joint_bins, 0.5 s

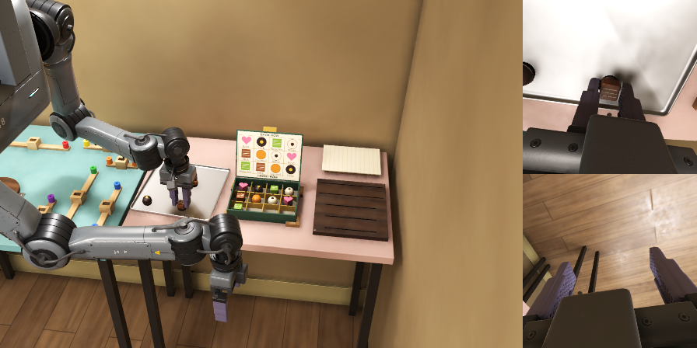R joints 29 -8 -12 66 -9 -96 23, 575 -96 81, 0 0 -100, 0 -100 0, 94. L joints -12 12 -17 111 53 -99 56, 332 258 34, 0 0 -100, 100 -1 0, 27. Torso joints 543. Base. Camera 844 -916 1131, -18 76 -62, 97 23 0

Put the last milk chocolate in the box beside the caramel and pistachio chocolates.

128 128 128 128 128 128 128 255 160 140 125 124 119 98 145 69 128 128 128 128
